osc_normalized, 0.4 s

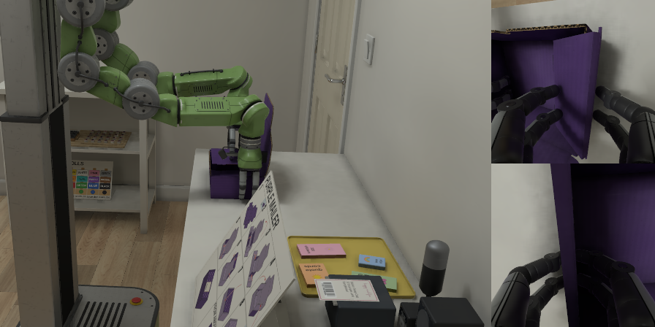R 517 -107 15, 1 0 -100, -4 100 0, 3, tips 19 -11 145, 18 8 144, -18 10 144, -18 -10 145. L 480 101 56, 3 -39 -92, -8 91 -40, 45, tips 18 36 147, 18 -25 146, -18 -22 147, -18 36 147. Base. Camera 473 -1681 689, 2 94 -34, 100 0 5

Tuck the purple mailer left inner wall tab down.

[0.000, 0.000, 0.000, 0.000, 0.000, 0.000, 1.00, 0.000, 0.000, 0.000, 0.000, 0.000, 0.000, 0.000, 0.000, 0.000, 0.000, 0.000, 0.000, 0.069, 0.044, -0.068, 0.030, 0.002, 0.011, 0.55, 0.000, -0.033, -0.010, 0.000, 0.040, -0.009, 0.000, 0.022, -0.016, 0.000, -0.047, -0.007, 0.000, 0.000, 0.000]
